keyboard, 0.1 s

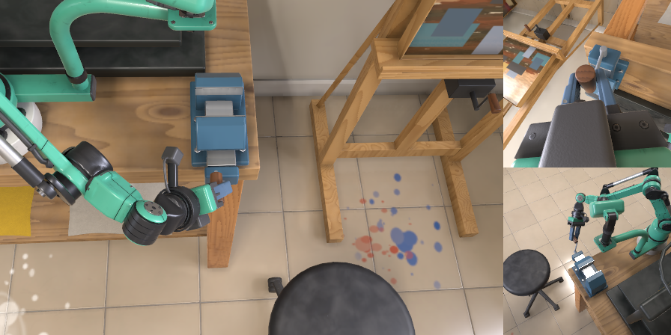R 5 681 264, 45 73 52, -83 55 -6, 21. Camera 1671, 8 91 41, 100 -8 0

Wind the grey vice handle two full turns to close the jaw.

> d1 r1 x2
